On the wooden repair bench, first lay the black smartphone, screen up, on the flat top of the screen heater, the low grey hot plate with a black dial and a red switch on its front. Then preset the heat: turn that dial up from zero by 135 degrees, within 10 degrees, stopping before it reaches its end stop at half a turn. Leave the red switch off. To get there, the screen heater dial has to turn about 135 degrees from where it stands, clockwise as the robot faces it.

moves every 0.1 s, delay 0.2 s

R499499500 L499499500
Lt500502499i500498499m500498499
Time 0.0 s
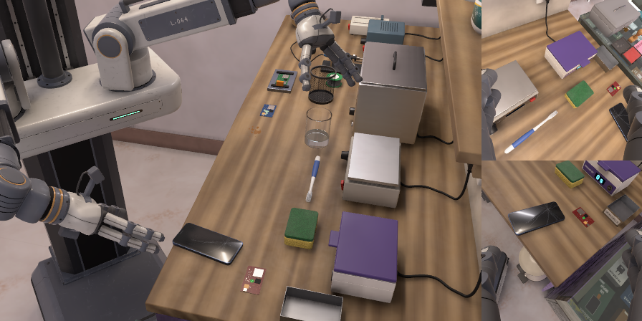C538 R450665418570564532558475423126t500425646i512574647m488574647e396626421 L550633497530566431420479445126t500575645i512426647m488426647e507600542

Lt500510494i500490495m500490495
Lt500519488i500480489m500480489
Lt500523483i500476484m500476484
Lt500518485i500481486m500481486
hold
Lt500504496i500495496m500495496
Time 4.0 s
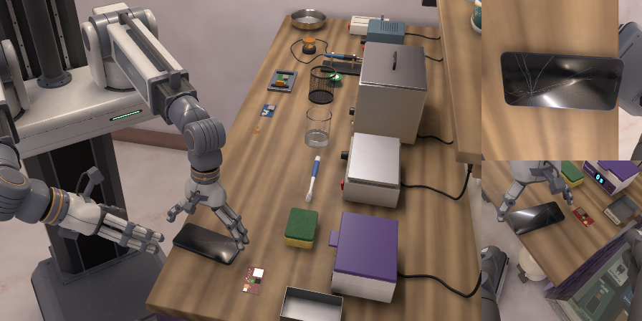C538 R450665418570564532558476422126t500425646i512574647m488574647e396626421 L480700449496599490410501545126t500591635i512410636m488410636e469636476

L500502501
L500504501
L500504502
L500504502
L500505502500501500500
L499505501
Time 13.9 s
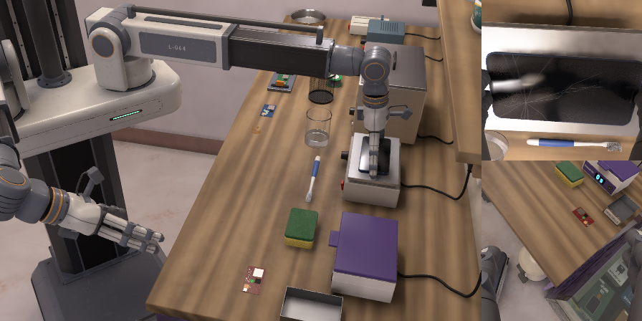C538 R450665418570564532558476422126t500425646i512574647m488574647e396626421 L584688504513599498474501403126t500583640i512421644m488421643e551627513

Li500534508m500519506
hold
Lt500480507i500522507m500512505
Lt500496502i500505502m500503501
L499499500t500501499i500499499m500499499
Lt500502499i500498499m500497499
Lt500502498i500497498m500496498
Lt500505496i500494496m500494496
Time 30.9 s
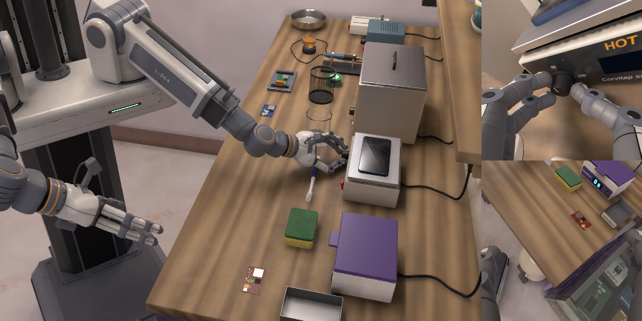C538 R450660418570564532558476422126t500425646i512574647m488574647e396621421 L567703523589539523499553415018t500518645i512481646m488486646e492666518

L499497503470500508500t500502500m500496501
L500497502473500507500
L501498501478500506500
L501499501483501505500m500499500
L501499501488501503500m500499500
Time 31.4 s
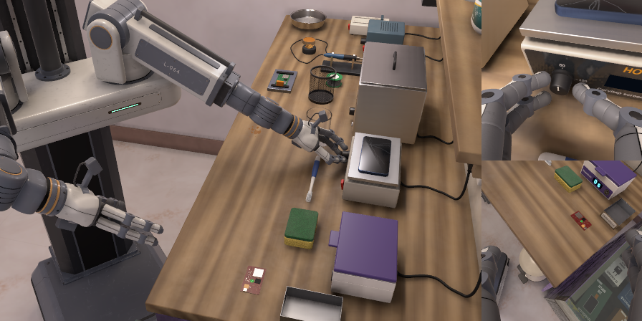C538 R450660418570564532558476422126t500425646i512574647m488574647e396621421 L567703523582557496495500400023t500521645i512480646m488481646e495657532

L500499500492500502500
hold
Lt500501501
L499499500499500500500
hold
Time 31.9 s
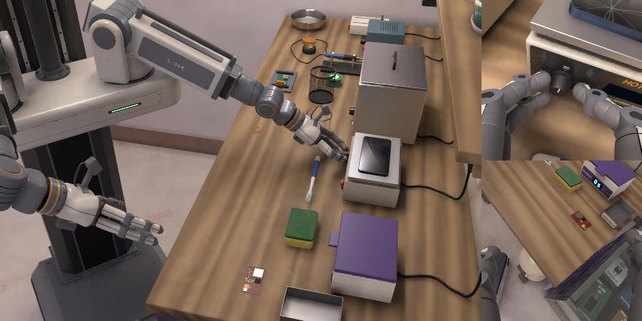C538 R450660418570564532558476423126t500425646i512574647m488574647e396621421 L567703523580559486495484401023t500520645i512480646m488480646e496656536

hold
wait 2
Lt500497500i500502500m500503500
L500499500501500500500t500495500i500504500m500505500
Lt500495500
Lt500495500i500499500m500505500
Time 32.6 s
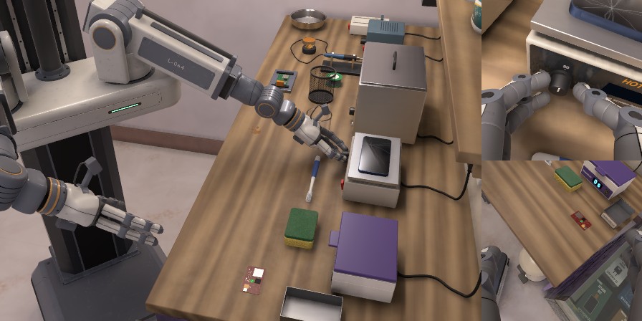C538 R450660418570564532558476423126t500425646i512574647m488574647e396621421 L567703523580559486495483402022t500520646i512481646m488481646e496656536

Lt500495500m500505500
Lt500499500i500501500m500501500
L499499500503500499500t500490495i500509497m500507497
L499499500506500498500t500482491i500516495m500514494
L499499500510500497500t500481491m500514494
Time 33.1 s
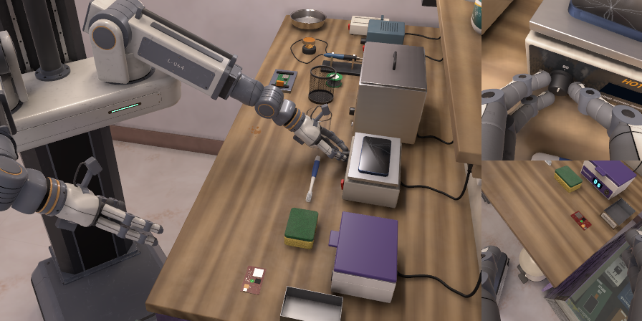C538 R450660418570564532558476422126t500425646i512574647m488574647e396621421 L567703523580559486495484401015t500515646i512481647m488485647e496656536

L498499500514500496500i500516494m500510496
L498499500518500495500t500480490i500518493m500510496
L499499500521500494500t500479489i500521491m500512495
L499499500524500493500t500477487i500523490m500514494
L499499500524500493500
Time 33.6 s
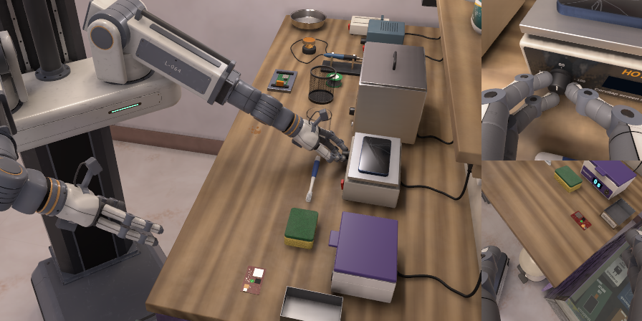C538 R450660418570564532558476422126t500425646i512574647m488574647e396621421 L567703522583556498494505400008t500512644i512482647m488491645e494657530

L499498500523500493500t500476487i500523490
L500498500521500494500
L499497499518500495500
L499497499515500496500
L498498500509500497500
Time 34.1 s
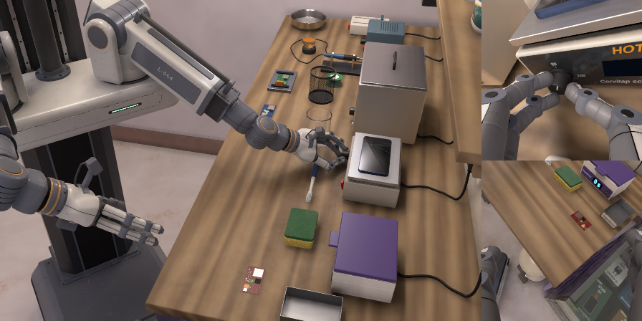C538 R451660418570564532558476423126t500425646i512574647m488574647e396621421 L567704523588542519498545411007t500512644i512483646m488491645e492665520

hold
hold
L499496500
Lt500482491i500518493m500510495
Lt500494497i500506498m500504498
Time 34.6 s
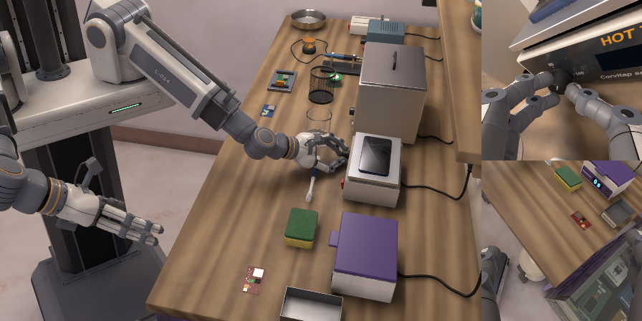C538 R451660418570564532558476422126t500425646i512574647m488574647e396621421 L567704523590536525500558418007t500512644i512483646m488491645e492668517

L498497500t500501500i500499500m500499500
Lt500502500i500498500m500498500
Lt500503500i500497500m500496500
Lt500503500i500496500m500496500
Lt500512500i500488500m500484500
Lt500521500i500481500m500475500
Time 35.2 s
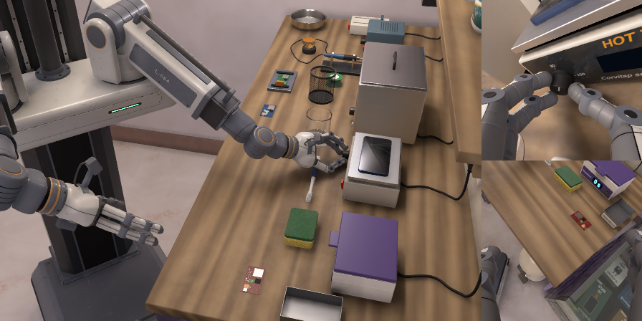C538 R450660418570564532558476423126t500425646i512574647m488574647e396621421 L566703522590536525500557418014t500516645i512481647m488488646e492668517

Lt500522501i500481500m500476501
Lt500514500i500489499
Lt500510500i500495500m500493500
L500501500t500510500i500499500
Lt500511500
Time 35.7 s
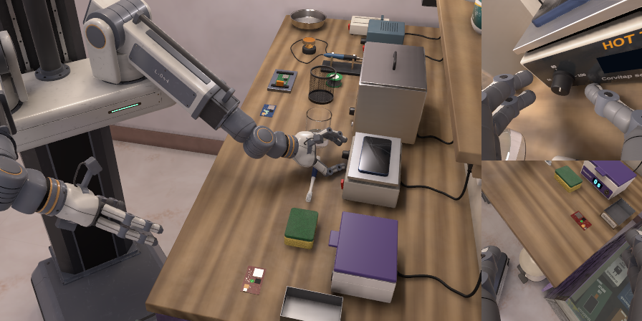C538 R450660418570564532558475423126t500425646i512574647m488574647e396621421 L566703523590535525500558418055t500534645i512461647m488463647e492668517

Lt500512501
Lt500513501
Lt500513501
Lt500514501
L499502499t500515500
L497501499500501501500t500516500
L494499498498500503500t500516500
L491495496496498506500t500515500
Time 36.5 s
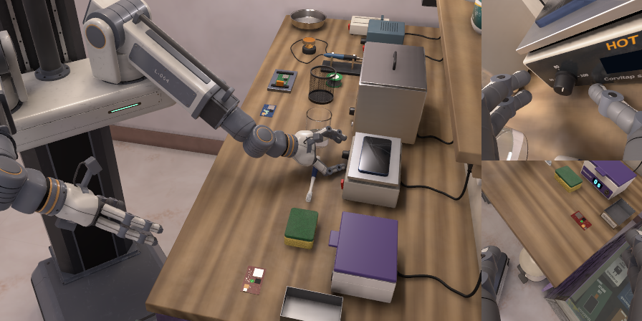C538 R450660418570564532558475423126t500425646i512574647m488574647e396621421 L566703523590535525500557418061t500538645i512460647m488460647e492668517

L491490494494497508500t500513500
L493485492492496510500
L494480491490496511500t500496500
L494478489488495512500t500490500
L493476489488494512500t500490500
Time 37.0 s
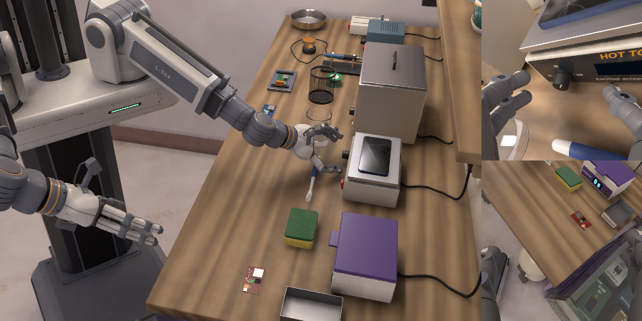C538 R450660418570564532558476422126t500425646i512574647m488574647e396621421 L562698520584549525498548412076t500553645i512460647m488460647e491659516

L492475488487494513500t500493500
L491474488486495513500
L491474489486495512500
L491475491487495511500
L490476492488495511500
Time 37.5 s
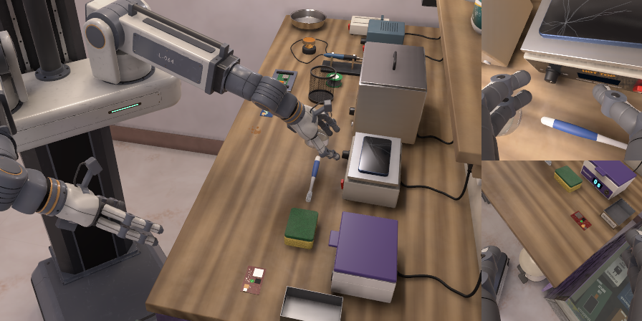C538 R450660418570564532558476423126t500425646i512574647m488574647e396621421 L558684513566573517499523403064t500541645i512460647m488460647e495635514

L490477493489496510500
L490479494489497509500
L491483496491497506500
L493488498494497504500
L496493499496499503500
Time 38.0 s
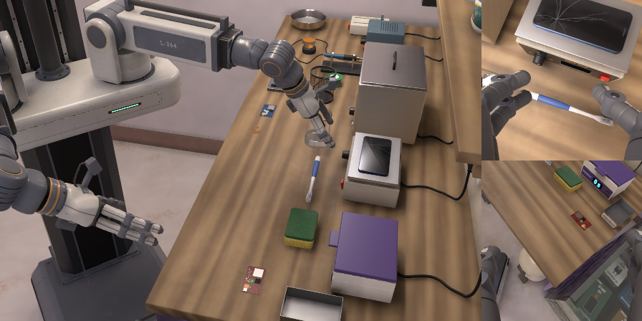C538 R450660418570564532558476422126t500425646i512574647m488574647e396621421 L552674509552585505504503400064t500541645i512460647m488460647e497621517

hold
L499499500500500500500
hold
hold
L500499501
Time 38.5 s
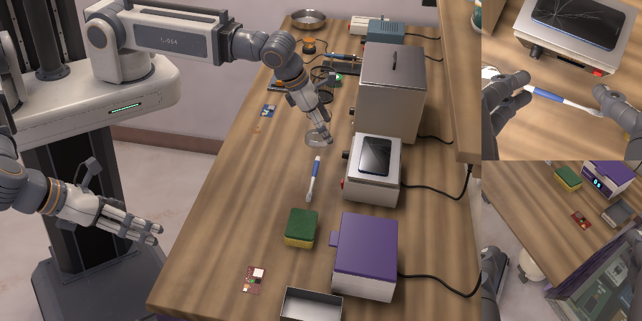C538 R450660418570564532558476422126t500425646i512574647m488574647e396621421 L551672508550587503505500400064t500541645i512460647m488460647e498619517

hold
hold
hold
hold
hold
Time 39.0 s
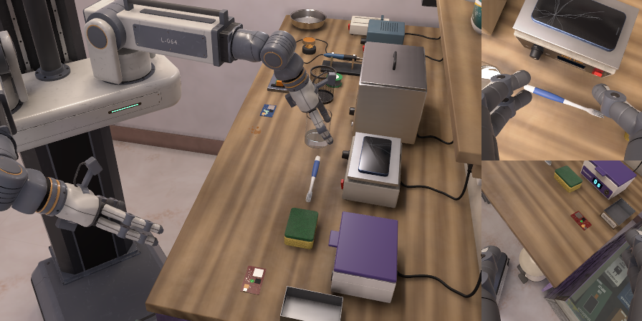C538 R450660418570564532558476422126t500425646i512574647m488574647e396621421 L552672508550587503505500400064t500541645i512460647m488460647e498620517

hold
hold
hold
hold
hold
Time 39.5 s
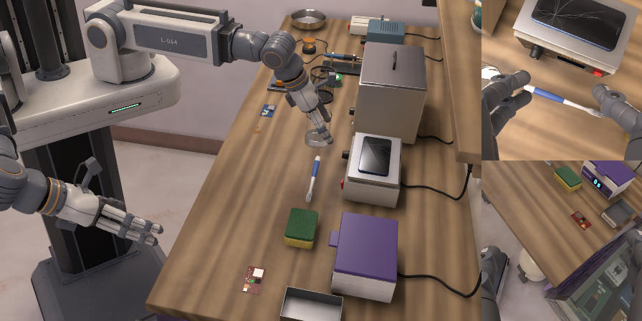C538 R450660418570564532558476422126t500425646i512574647m488574647e396621421 L552672508550587503505500400064t500541645i512460647m488460647e498620517

done
